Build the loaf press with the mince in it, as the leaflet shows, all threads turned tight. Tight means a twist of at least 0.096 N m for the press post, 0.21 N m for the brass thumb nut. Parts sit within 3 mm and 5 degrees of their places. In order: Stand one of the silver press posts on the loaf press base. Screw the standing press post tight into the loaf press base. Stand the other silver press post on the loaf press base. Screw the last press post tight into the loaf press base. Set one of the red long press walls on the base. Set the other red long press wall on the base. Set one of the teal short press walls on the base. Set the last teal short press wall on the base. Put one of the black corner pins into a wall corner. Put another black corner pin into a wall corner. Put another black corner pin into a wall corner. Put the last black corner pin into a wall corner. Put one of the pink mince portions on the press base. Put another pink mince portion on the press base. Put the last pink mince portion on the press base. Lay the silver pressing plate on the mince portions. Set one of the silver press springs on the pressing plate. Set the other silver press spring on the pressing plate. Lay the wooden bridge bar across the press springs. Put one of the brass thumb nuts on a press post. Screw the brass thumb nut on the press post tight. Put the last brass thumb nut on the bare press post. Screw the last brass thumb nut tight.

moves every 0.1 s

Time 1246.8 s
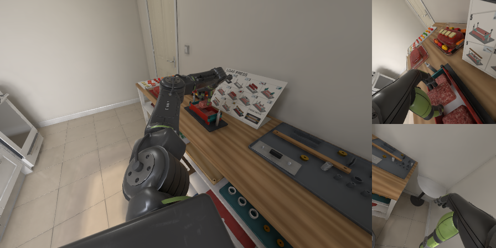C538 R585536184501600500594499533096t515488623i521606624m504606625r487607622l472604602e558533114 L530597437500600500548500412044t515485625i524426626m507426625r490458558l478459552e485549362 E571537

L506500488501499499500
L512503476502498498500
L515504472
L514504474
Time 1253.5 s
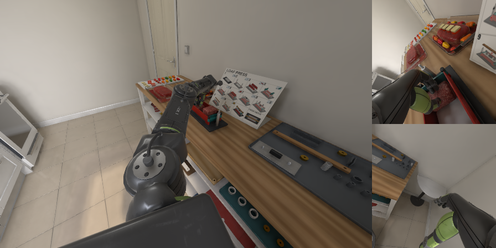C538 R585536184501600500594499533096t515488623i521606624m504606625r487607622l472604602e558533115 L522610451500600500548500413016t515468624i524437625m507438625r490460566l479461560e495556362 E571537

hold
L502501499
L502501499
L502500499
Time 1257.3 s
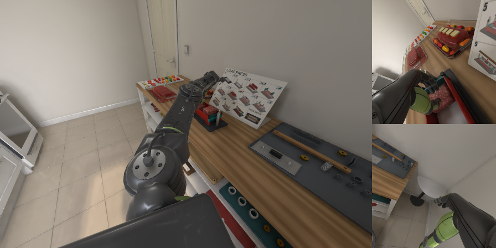C538 R585536184501600500594499533096t515488623i521606624m504606625r487607622l472604602e558533114 L525605451500600500548500412016t515469624i524437625m507438625r490460566l479461560e501555361 E571537

L500490499t500525500i500477500m500479500
L500487498i500478500m500478500
L500486497i500487500m500486500
L502487494
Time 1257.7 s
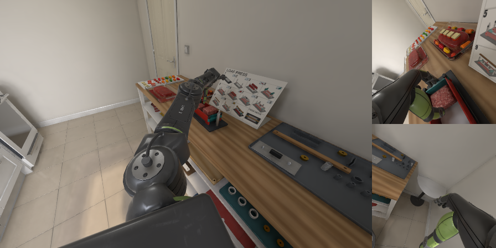C538 R585536184501600500594499533096t515488623i521606624m504606625r487607622l472604602e558533114 L525601451500600500548500412060t515491624i524415625m507417625r490460566l479461560e501553361 E571537

L504490491
L506492486
L507494483
L509495479
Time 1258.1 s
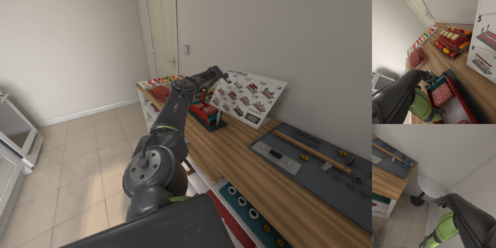C538 R585536184500600500594499533096t515488623i521606624m504606625r487607622l472604602e558533114 L528597446500600500548500412066t515494624i524413625m507413625r490460566l479461560e494551362 E571537

L510497477
L511498476
L511498476
L511499477e492498500
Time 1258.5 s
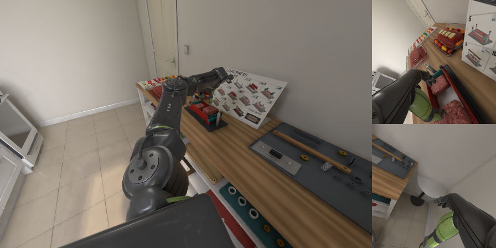C538 R585536184501600500594499533096t515488623i521606624m504606625r487607622l472604602e559533114 L532597436499600501548501412066t515494624i524413625m507413625r490460566l479461560e487551362 E571537

L510500478e494497500
L508500481
L507500484
L505500487
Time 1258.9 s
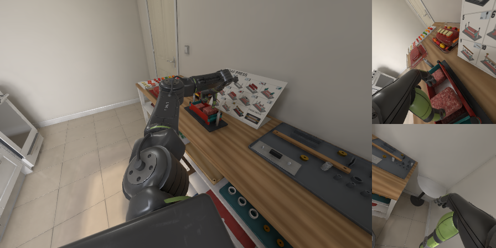C538 R585536184501600500594499533096t515488623i521606624m504606625r487607622l472604602e558533115 L536597429499600500548501412066t515494624i524413625m507413625r490460566l479461560e485550362 E571537

L504500489
L502499494
hold
hold
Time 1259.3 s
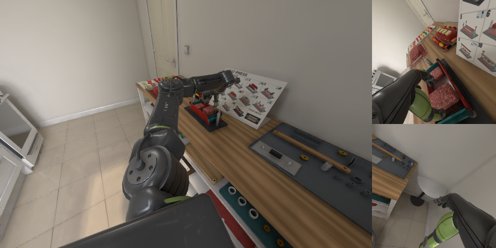C538 R585536184501600500594499533096t515488623i521606624m504606625r487607622l472604602e558533114 L537598426499600500548501412066t515494624i524413625m507413625r490460566l479461560e484550362 E571537

L500509498499500499500t500493500i500506500m500505500
L499518498
L498514499i500506500m500505500
Lt500495500i500505500m500505500
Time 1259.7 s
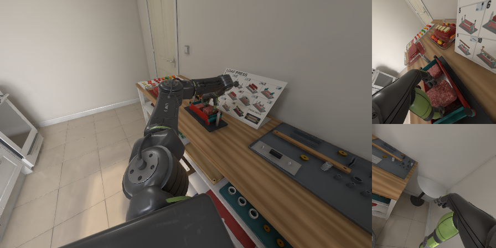C538 R585536184501600500594499533096t515488623i521606624m504606625r487607622l472604602e558533114 L537603426500600499548499413055t515488624i524419625m507418625r490460566l479461560e484552362 E571537

Lt499500500i500501500m500505500
Lm500505500
Lt500497500i500502500m500501500
Lt501491500i499504500m499502499r500499498l500500498
Lr500500497
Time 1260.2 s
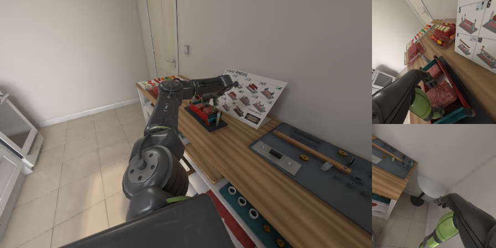C538 R585536184501600500594499533096t515488623i521606624m504606625r487607622l472604602e558533114 L537603426500600499548499412052t515488624i524421625m507421625r490460566l479461559e484552362 E571537

Lt501491499i500504500m500503499r500500497l501500497
Lt500493499r500500497
Lm500504499r500500497l501500498
L500497499r500500497l500500498
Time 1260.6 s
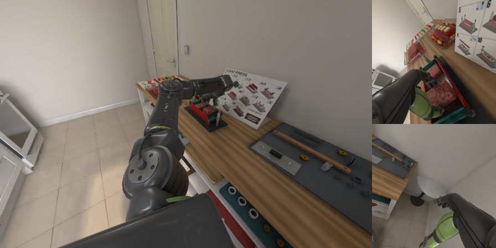C538 R585536184501600500594499533096t515488623i521606624m504606625r487607622l472604602e558533114 L537603426500600499548499412049t515486624i524421625m506421625r490460562l479461556e484552362 E571537

L500489499
L498481502t500493500i499505500m500504500r500499497l500500498
L491479513
L484482523
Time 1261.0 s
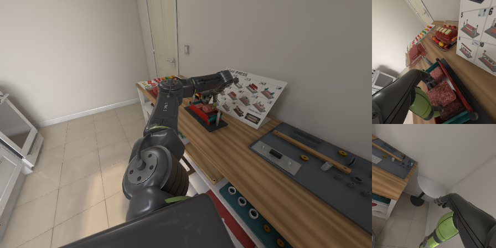C538 R585536184501600500594499533096t515488623i521606624m504606625r487607622l472604602e558533114 L535597428500600499548499412048t515485625i524422626m506423625r490459559l479461554e484551362 E571537

L484493524t501492499i500504499r500499499l500499499
L487504519
L492506511
hold
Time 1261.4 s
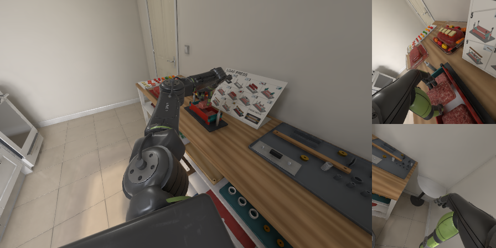C538 R585536184501600500594499533096t515488623i521606624m504606625r487607622l472604602e559533114 L530598437500600499548499412046t515484624i524423625m506423625r490458558l479460553e485551362 E571537

hold
L500497498501500500500
hold
L499499499
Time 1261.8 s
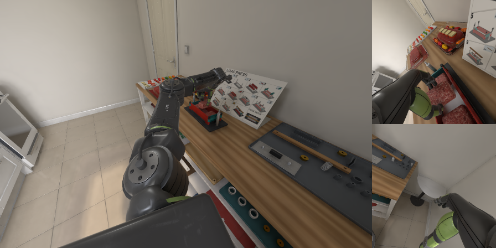C538 R585536184501600500594499533096t515488623i521606624m504606625r487607622l472604602e558533114 L530598437500600500548500412045t515483624i524423625m506423625r490458558l479460553e485551362 E571537

L500502499
L501506499499501501500
L501508499i499506499m500505499r499499499l500499499
L500509499e502500500
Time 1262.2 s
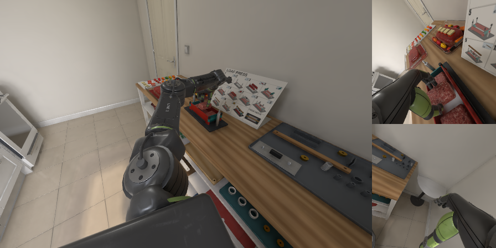C538 R585536184501600500594499533096t515488623i521606624m504606625r487607622l472604602e559533114 L530600437500600499547499412045t515483624i524423625m506423625r490458558l479460553e486552362 E571537

L500510499e501500500
L500511498e500501500
L499512498t500492499i500504500m500502499
L499511499
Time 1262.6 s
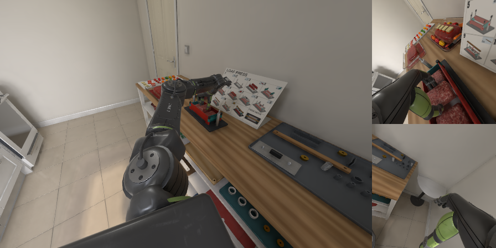C538 R585536184501600500594499533096t515488623i521606624m504606625r487607622l472604602e558533114 L530606437499600499548499412044t515484624i523424625m506425625r490458557l478459552e486552362 E571537

L500509499
L500506499
hold
L500499498
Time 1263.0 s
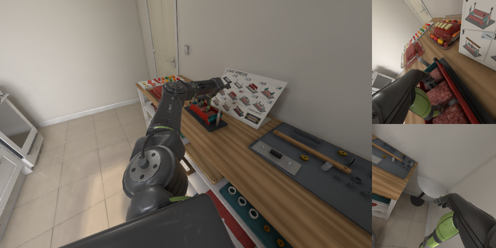C538 R585536184501600500594499533096t515488623i521606624m504606625r487607622l472604602e558533114 L530610437499600499548499412044t515483624i524424625m506424625r490458557l478459552e486553362 E571537

hold
hold
hold
Lt500496500i500502500m500502500
L500497499t500499500i500501500m500501500
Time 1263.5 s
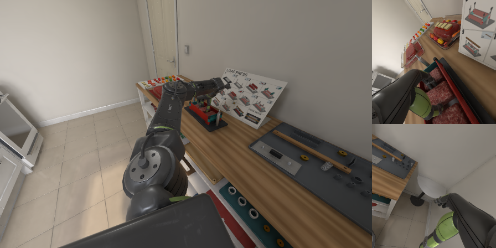C538 R585536184501600500594499533096t515488623i521606624m504606625r487607622l472604602e558533114 L530610437499600499548499412044t515483624i524424625m506424625r490458557l478459552e486553362 E571537

L500495499t500502500i500498500m500498500
L500494499t500504500i500496500m500496500
L500490498t500506500i500493500m500493500r500501502l500501501
L499486498r500500503l500500503
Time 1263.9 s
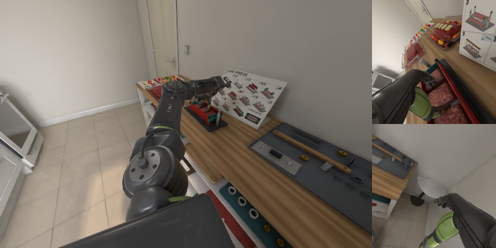C538 R585536184501600500594499533096t515488623i521606624m504606625r487607622l472604602e558533114 L530607437499600499548499412055t515488624i524418626m507418625r490458558l478459552e486553362 E571537

L499482499t500503500i500497500m500497500r500501504l500500504
L500481499l500501503
L500486499r500502504
Ll500500502
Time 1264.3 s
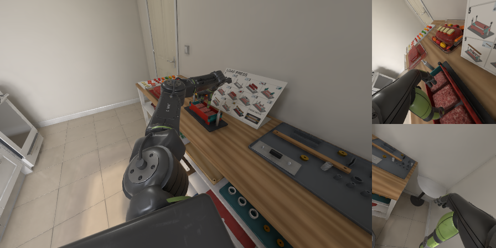C538 R585536184501600500594499533096t515488623i521606624m504606625r487607622l472604602e558533115 L530601437499600499547499412058t515490624i524417626m507417625r490460563l478460556e486552362 E571537

Lr500501503l501500502
Lr500500502
L500497499t500494500i500506500m500506500r500500502l501501502
L502486497t500488500i500512500m500512500
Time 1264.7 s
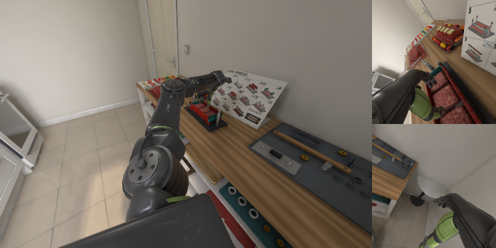C538 R585536184501600500594499533096t515488623i521606624m504606625r487607622l472604602e559533114 L530601437499600499548499412052t515487624i524420626m507420625r490460565l478460559e486551362 E571537

L506475493500502500500t500488500i500512500m500512500
L516472481500508500500t500499500i500501500m500501500
L526475469500514500500t501495499i499503499m500502499r500499499l500500499
L533483460500518500500t500497500i500503500m500503500r500499500l500500501
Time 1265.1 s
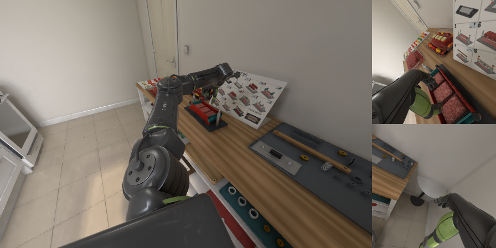C538 R585536184501600500594499533096t515488623i521606624m504606625r487607622l472604602e559533114 L538590428499600499534499406036t515479624i524428625m507427625r490460565l478461559e483549362 E571537

L537491456500520500500e492498499
L539497453500521500500t500501500i500500501m500500501l501500501e496495499
L540500452499521500500t500494499i500503499m500502499r500500499l501500499
L540503453499521500500t500499500i500501500m500501500r500501500l501500500
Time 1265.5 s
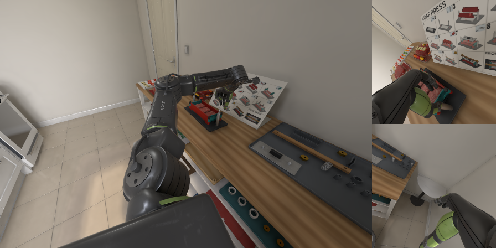C538 R585536184501600500594499533096t515488623i521606624m504606625r487607622l472604602e559533115 L555589408499600500504500400029t515475624i524431625m506431625r490459565l479461559e482548362 E571537

L539505453499521499500m500501500
L540506453499522499500r500500501
L539507454499521500500
L539508453500521500500e519493498
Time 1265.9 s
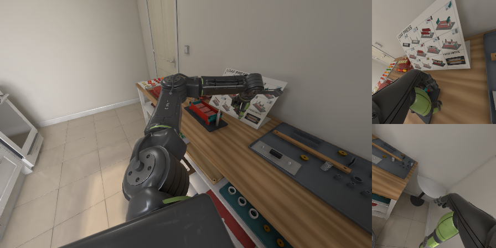C538 R585536184501600500594499533096t515488623i521606624m504606625r487607622l472604602e558533115 L572592388498600500472500404030t515476624i524431626m506431625r490460566l479461560e487547362 E571537

L538510453500521499500
L538510454499521499500
L537512455499521500500
L538513455500521499500e528497495
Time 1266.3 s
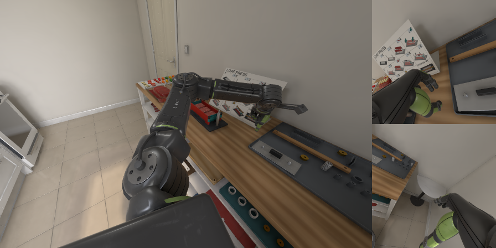C538 R585536184501600500594499533096t515488623i521606624m504606625r487607622l472604602e558533115 L589597369499600500443500418030t515476624i524431626m506431625r490460566l479461560e497545361 E571537

L537515455500520499500e528498494
L535517457499520499500e531499492
L532520461499518500500
L523522472500513499500
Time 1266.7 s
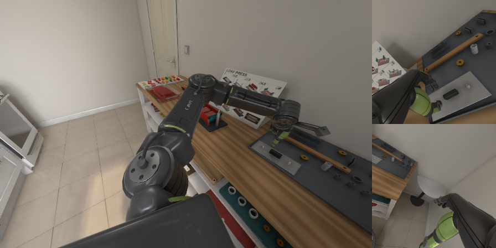C538 R585536184500600500594499533096t515488623i521606624m504606625r487607622l472604602e558533115 L604606351499600500423499436030t515476624i524431626m507431625r490460566l479461560e510545358 E571537

L513521483500508499500
L504513493
hold
hold
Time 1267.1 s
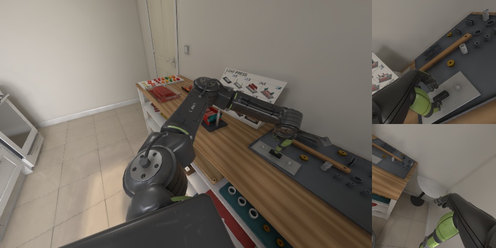C538 R585536184500600500594499533096t515488623i521606624m504606625r487607622l472604602e558533115 L606611348500600500420500440030t515476624i524431626m506431625r490460566l479461560e514548357 E571537

hold
hold
hold
L499499501
hold
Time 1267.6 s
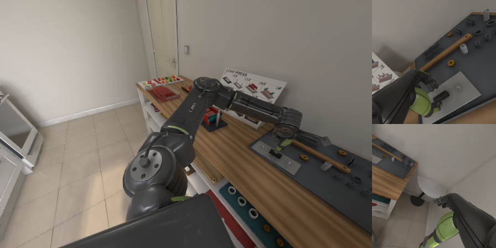C538 R585536184500600500594499533096t515488623i521606624m504606625r487607622l472604602e558533115 L606611348500600500420500440030t515476624i524431626m506431625r490460566l479461560e514548357 E571537

L498499501
hold
L499499500
hold
L499504500500501500500
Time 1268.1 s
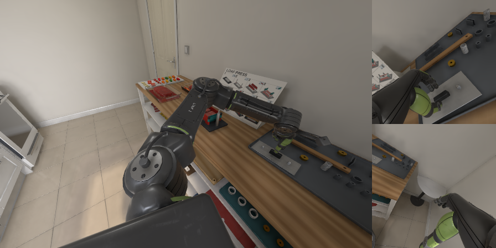C538 R585536184500600500594499533096t515488623i521606624m504606625r487607622l472604602e558533115 L606611349500600500420500440030t515476624i524431626m506431625r490460566l479461560e514548357 E571537

L499513501
L498519502500501500500t500495500i500506500m500505500
L498519501
L498513500i500507500m500505500
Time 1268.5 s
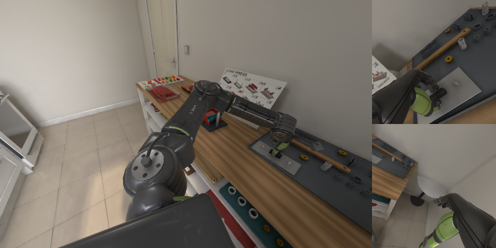C538 R585536184500600500594499533096t515488623i521606624m504606625r487607622l472604602e558533115 L606618349500600500419500441023t515472624i524435626m506434625r490460566l479461560e514551357 E571537

L499505499t500496500i500507499m500505500
Lt500496500i500507499m500505500
Lt500496500i500501500m500505500
Lt500496500m500505500
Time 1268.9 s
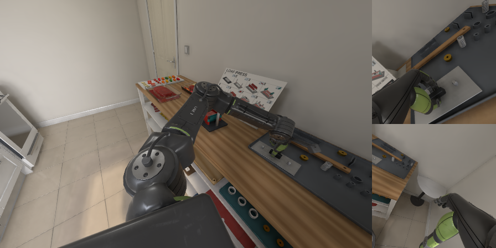C538 R585536184500600500594499533096t515488623i521606624m504606625r487607622l472604602e558533115 L606620349500600500419500441013t515468624i524441626m506440625r490460566l479461560e514552357 E571537

Lt500501500m500505500
Lt500496499i499504499m500502499r500500499
Lt501487496i499508498m499505497r500500497l500500498
Lt502479492i498511496m499508495
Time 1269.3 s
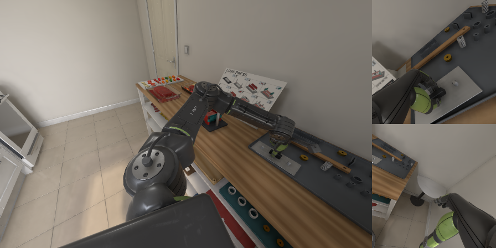C538 R585536184500600500594499533096t515488623i521606624m504606625r487607622l472604602e558533115 L606620349500600500419500441010t515467624i524442625m506442625r490460565l479461559e514552357 E571537

Lt502479492m499509495r500500497l501500497
Lt502479492i498510496m499510495r500500497e497509502
Lr500500497l501500497e498515502
L499499500t502480493r500500497e497517502
